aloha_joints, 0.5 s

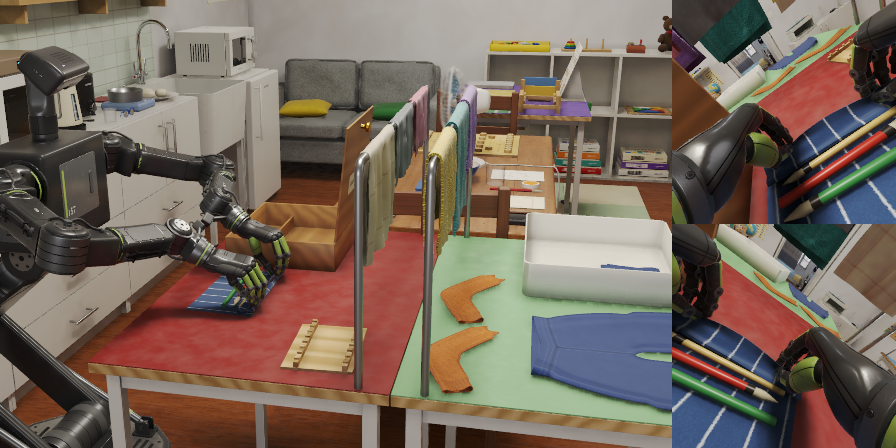R joints 83 40 -99 111 -157 61 -90, 559 -92 806, 32 13 -94, 94 8 33, 0, tips 16 42 123, 21 56 125, 4 58 124, -13 55 122, -28 56 109. L joints 72 35 -84 109 20 -68 81, 562 64 811, 33 -13 -94, -94 6 -34, 0, tips 15 -42 123, 21 -55 125, 4 -56 125, -13 -52 121, -28 -53 109. Torso joints 289. Base. Camera 1136 -1747 1527, -22 93 -30, 97 22 -1
[1.249, 0.612, -1.471, 1.905, 0.351, -1.192, 1.421, 0.00, 0.015, -0.042, 0.123, 0.021, -0.055, 0.125, 0.004, -0.056, 0.125, -0.013, -0.052, 0.121, -0.028, -0.053, 0.109, 1.446, 0.699, -1.727, 1.938, -2.748, 1.060, -1.567, 0.00, 0.016, 0.042, 0.123, 0.021, 0.056, 0.125, 0.004, 0.058, 0.124, -0.013, 0.055, 0.122, -0.028, 0.056, 0.109, 0.289, 0.000, 0.000, 0.000]

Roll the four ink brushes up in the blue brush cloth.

[1.249, 0.612, -1.471, 1.905, 0.351, -1.192, 1.421, 0.00, 0.015, -0.041, 0.123, 0.020, -0.054, 0.125, 0.004, -0.056, 0.124, -0.013, -0.051, 0.121, -0.027, -0.052, 0.109, 1.445, 0.701, -1.727, 1.940, -2.751, 1.060, -1.565, 0.00, 0.016, 0.044, 0.122, 0.021, 0.054, 0.124, 0.004, 0.057, 0.124, -0.013, 0.053, 0.122, -0.027, 0.055, 0.109, 0.289, 0.000, 0.000, 0.000]
